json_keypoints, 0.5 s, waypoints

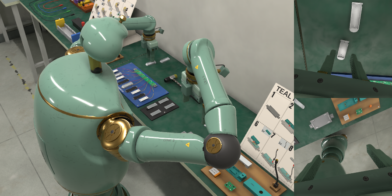R 346 -224 329, 0 0 -100, 0 -100 0, 110. L 527 543 43, 1 -1 -100, 4 -100 1, 36. Base. Camera -102 -918 1041, 29 72 -63, 91 -41 -4
{"right": {"points": [345.7, -223.7, 448.7, 345.6, -158.6, 328.7, 345.6, -288.6, 328.7]}, "left": {"points": [525.9, 543.6, 162.6, 528.3, 515.0, 42.8, 525.9, 570.8, 42.4]}, "base": [0.0, 0.0, 0.000]}

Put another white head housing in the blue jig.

{"right": {"points": [345.8, -223.6, 448.7, 345.7, -158.6, 328.7, 345.7, -288.6, 328.7]}, "left": {"points": [525.5, 545.8, 133.7, 527.9, 517.2, 13.8, 525.5, 573.1, 13.5]}, "base": [0.0, -0.1, 0.000]}
